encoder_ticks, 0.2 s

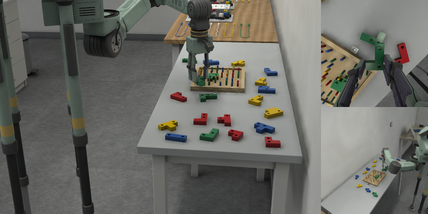R joints -53 108 78 130 68 87 0, 563 -99 78, 0 0 -100, -98 -20 0, 42. Torso joints 570. Base. Camera 44 -1705 662, 21 90 -39, 97 -23 -2
1450,3282,2935,3526,2827,3038,2043,42,570,0,0,2048

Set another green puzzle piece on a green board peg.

1410,3273,2935,3521,2834,3047,1860,36,569,0,0,2048
